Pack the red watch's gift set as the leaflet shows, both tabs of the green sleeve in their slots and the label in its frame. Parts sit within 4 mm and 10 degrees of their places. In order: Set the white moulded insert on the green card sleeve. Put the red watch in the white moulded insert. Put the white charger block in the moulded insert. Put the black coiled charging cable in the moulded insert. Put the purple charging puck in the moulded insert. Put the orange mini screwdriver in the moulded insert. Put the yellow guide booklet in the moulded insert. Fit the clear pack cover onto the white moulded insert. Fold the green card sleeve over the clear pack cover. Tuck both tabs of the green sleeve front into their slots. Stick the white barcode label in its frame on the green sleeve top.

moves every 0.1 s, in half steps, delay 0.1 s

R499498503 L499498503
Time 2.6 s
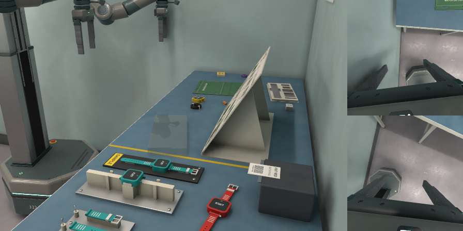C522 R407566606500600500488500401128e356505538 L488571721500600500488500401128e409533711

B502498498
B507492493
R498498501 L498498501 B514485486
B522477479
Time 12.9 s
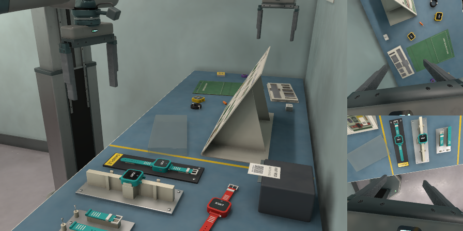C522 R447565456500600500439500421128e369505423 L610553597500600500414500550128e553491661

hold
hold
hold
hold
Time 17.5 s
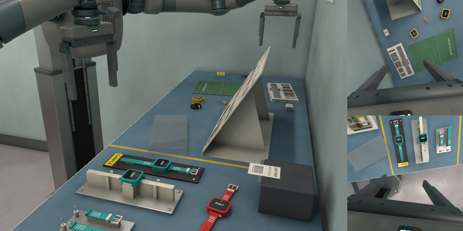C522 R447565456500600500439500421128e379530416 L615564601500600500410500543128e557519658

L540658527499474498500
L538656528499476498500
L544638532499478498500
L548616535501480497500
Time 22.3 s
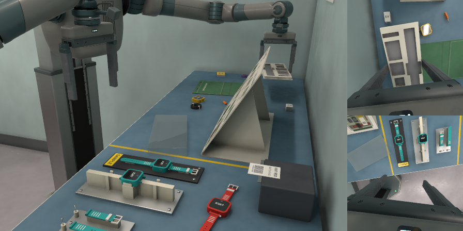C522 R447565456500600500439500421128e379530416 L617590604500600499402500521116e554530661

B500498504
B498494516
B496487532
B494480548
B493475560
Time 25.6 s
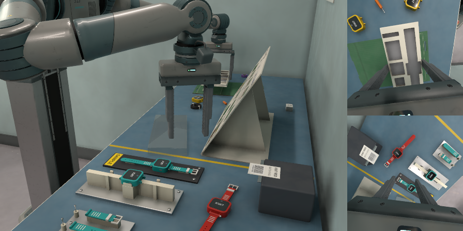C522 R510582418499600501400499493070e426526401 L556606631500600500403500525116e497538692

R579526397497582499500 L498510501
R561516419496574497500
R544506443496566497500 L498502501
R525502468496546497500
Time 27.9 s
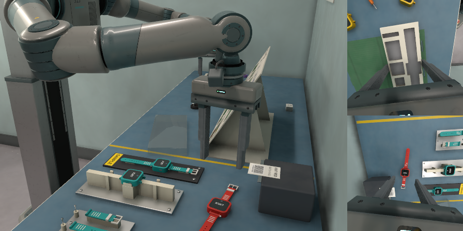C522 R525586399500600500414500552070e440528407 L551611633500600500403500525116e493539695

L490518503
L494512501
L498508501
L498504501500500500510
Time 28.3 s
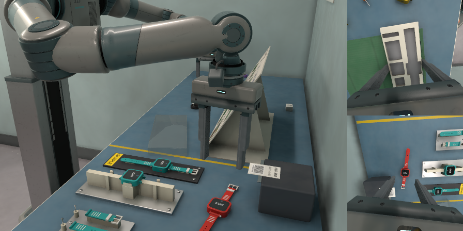C522 R525587399500600500414500552070e440528407 L549616633500600500403500525116e491540696

hold
hold
hold
L498496501
L498486501
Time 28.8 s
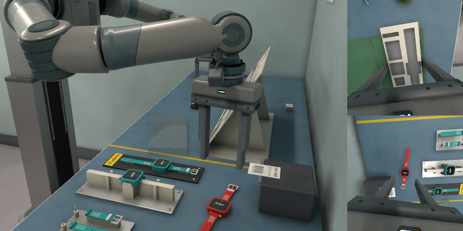C522 R525587399500600500414500552070e440528407 L549616634500600500403500525126e491540696

L498474501
L500456500
L497446499
L497448499
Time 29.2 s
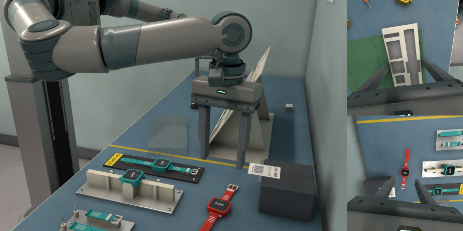C522 R525587399500600500414500552070e440528407 L549612634500600500403500525126e491539696

L498460501
L498476501
hold
hold
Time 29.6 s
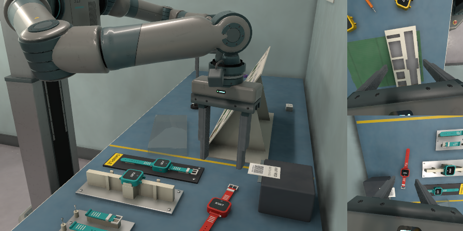C522 R525587399500600500414500552070e440528407 L549606634500600500403500525126e492537697

hold
R496516502 L497484499500480500460
R496538502 L495468494500460500460
R496570502 L485448483500442500460
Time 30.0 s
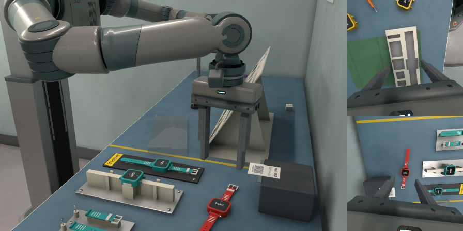C522 R525588399500600500414500552070e440528407 L549605633500600500402500520094e492537697

R497592499 L474434468500430500474
R498598501 L456434450500422500500e518490487
R497592499 L442442435500416500500e524496480
R497570499 L431460422501414502500e530508470
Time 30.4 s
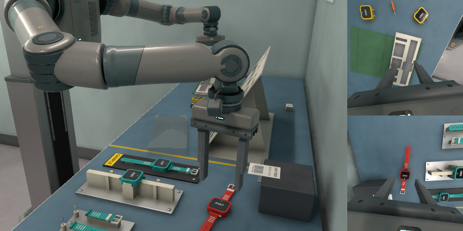C522 R525602399500600500414500551070e440533409 L544595628500600500402500481060e493535696

R497548499 L427474418501410502500e534520461
R498526501 L429478419499410503500e535522458
L435474425500410500500
L444472436500414500500
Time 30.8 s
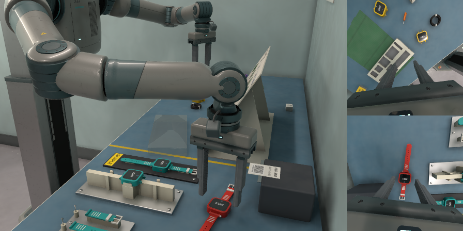C522 R525610399500600500414500552070e440538410 L533591615500600500423500436060e498537692

L451474446500418500500e534492466
R498498501 L463482460498426501500e525490474
L473490471498436501500e518490482
L483496484499456503500
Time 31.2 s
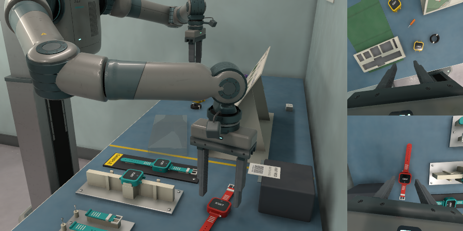C522 R525610399500600500414500552070e440538410 L526587606501600501458501409060e503537686

hold
hold
hold
hold
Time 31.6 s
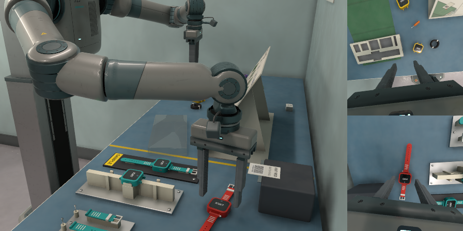C522 R525610399500600500414500552070e440538410 L525587604499600500472500404060e504537685

hold
hold
hold
L499500503
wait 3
R497510499500498500500
R496520497
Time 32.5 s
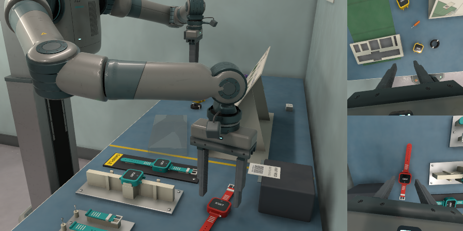C522 R525610399500600500414500552070e440538410 L525587605499600500472500404060e504537685

R496526497501496502500
R497524499 L498498501
R498518501
R498512501500500500494
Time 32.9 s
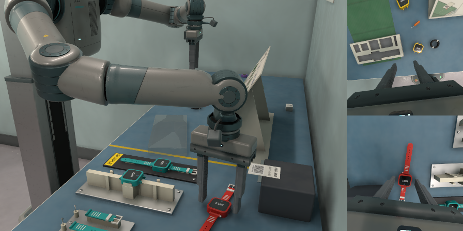C522 R525615398499600500413499550070e441539411 L525587605499600500472500404060e504537685

hold
R498502501499500498494
hold
R498498501500500500494
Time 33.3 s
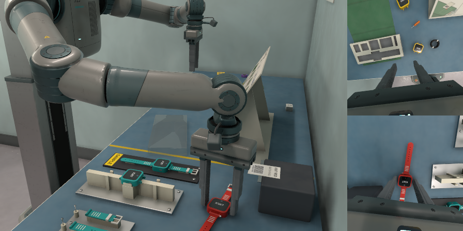C522 R525616398500600500413500550058e441540411 L525587605499600500472500404060e504536685

hold
R498496501500500500494
hold
R498498501500500500494
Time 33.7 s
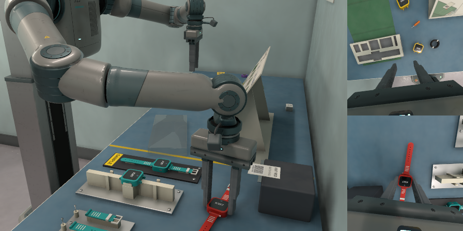C522 R525616398499600500413500550048e441540411 L525587605499600500472500404060e504536685

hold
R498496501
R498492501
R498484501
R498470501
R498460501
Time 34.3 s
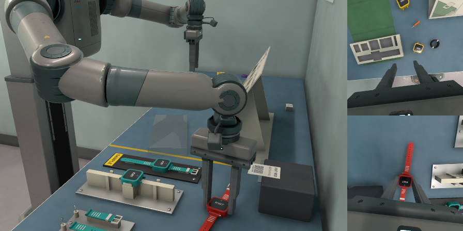C522 R525616398499600500413499550047e441540411 L525587605499600500472500404060e504537685

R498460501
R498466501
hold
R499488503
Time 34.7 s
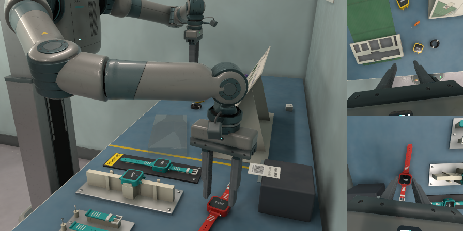C522 R525610398499600500413499550048e441537410 L525587605499600500472500404060e504536685

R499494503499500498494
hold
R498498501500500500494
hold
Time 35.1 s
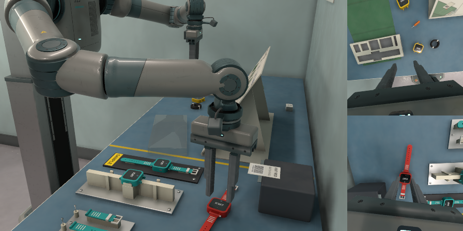C522 R525608398500600500413500550037e440537410 L525587605499600500472500404060e504537685

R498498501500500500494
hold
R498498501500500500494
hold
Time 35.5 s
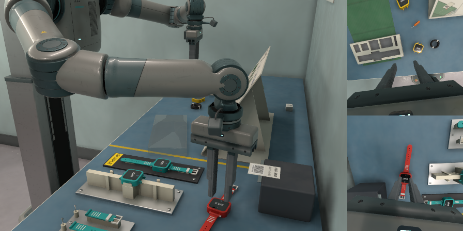C522 R525609398500600500413500550025e440537410 L525587605499600500472500404060e504537685

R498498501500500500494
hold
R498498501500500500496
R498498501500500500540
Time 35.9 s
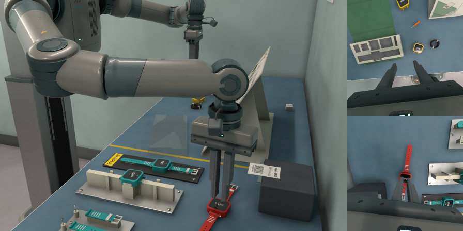C522 R525609398499600500413500550013e441537410 L525587605499600500472500404060e504537685

R499498503500502500540
R499500503499502498540
R501504502499504498529
R499510503
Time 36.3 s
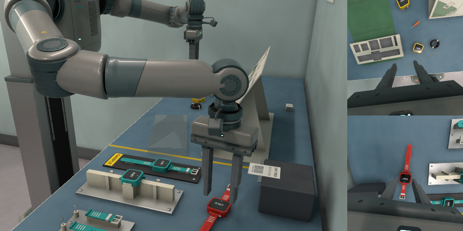C522 R525609398500600500414500551050e441537410 L525587605499600500472500404060e504536685

R499510503
R499506503500500500500
R498502501
hold
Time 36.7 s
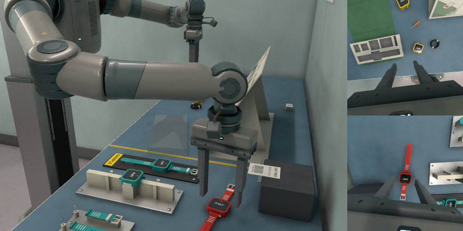C522 R525610398500600500414500552070e441538410 L525587605499600500472500404060e504537685

hold
R496508502500496500500
R496518502500494500500
R496526502
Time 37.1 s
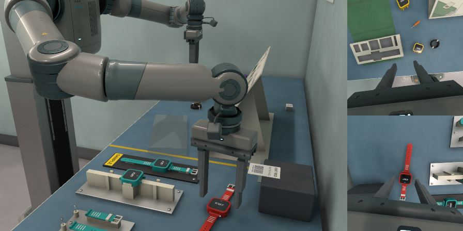C522 R525611398500600500414500551070e441538410 L525587605499600500472500404060e504536685

R498524501
R498518501
R498512501500500500494
hold
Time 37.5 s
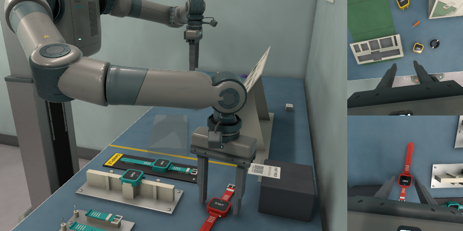C522 R525615398500600500413500549067e441540411 L525587605499600500472500404060e504537685

R498502501500500500494
R498498501
R498498501500500500494
hold
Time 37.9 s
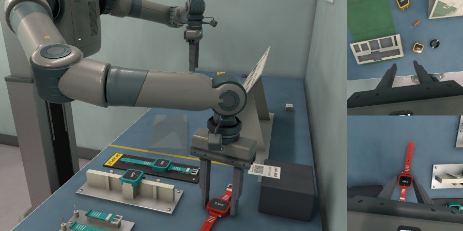C522 R525616398500600500413500549052e441540411 L525587605499600500472500404060e504536685

R498496501500500500494
hold
R498496501499500498494
hold
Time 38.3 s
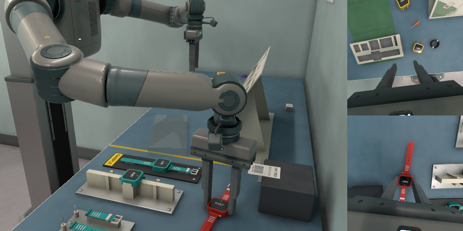C522 R525616398499600500413499549048e441540411 L525587605499600500472500404060e504537685

hold
R498492501500500500500
R498484501
R498472501
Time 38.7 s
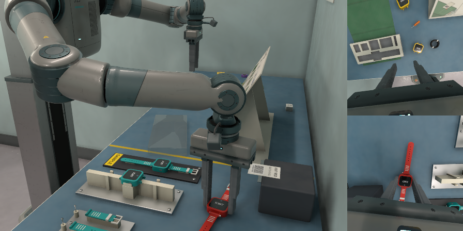C522 R525616398500600500413500549047e441540411 L525587605499600500472500404060e504536685

R498462501
R498460501
R498466501
R498478501
